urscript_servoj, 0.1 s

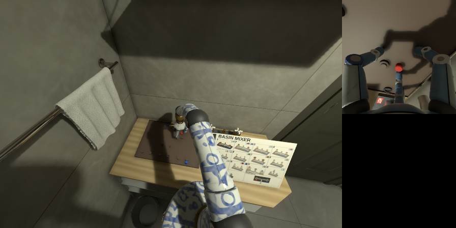R joints -22 66 -3 67 4 47 27, 606 206 24, 0 0 -100, 99 -14 -1, 76, tips 0 -45 147, 39 23 147, -40 23 147. Torso joints 526. Base. Camera 20 166 833, 70 13 -71, 18 -98 0
servoj([-0.3843, 1.1569, -0.0478, 1.1620, 0.0668, 0.8274, 0.4629])
rq_move(119)
set_thumb([0.000, -0.045, 0.147])
set_index([0.039, 0.023, 0.147])
set_middle([-0.040, 0.023, 0.147])
set_torso([0.526])
set_base([0.000, 0.000, 0.0000])

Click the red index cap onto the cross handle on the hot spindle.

servoj([-0.3932, 1.1591, -0.0475, 1.1616, 0.0679, 0.8251, 0.4709])
set_middle([-0.039, 0.023, 0.147])
set_base([0.000, 0.000, 0.0002])
